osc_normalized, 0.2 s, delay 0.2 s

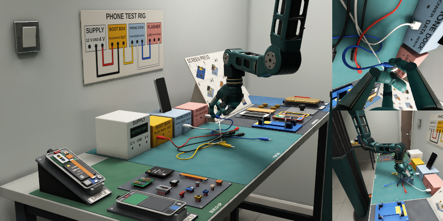R 427 -177 66, 57 -18 -80, 76 -24 60, 20, tips 0 29 106, 10 6 153, -12 7 155. Base. Camera -381 1265 454, 57 -79 -22, -81 -59 -1

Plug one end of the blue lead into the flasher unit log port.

[0.112, 0.000, -0.085, -0.004, 0.010, 0.163, 0.93, 0.000, 0.000, 0.000, 0.000, 0.000, 0.000, 0.000, 0.000, 0.000, 0.000, 0.000, 0.000]
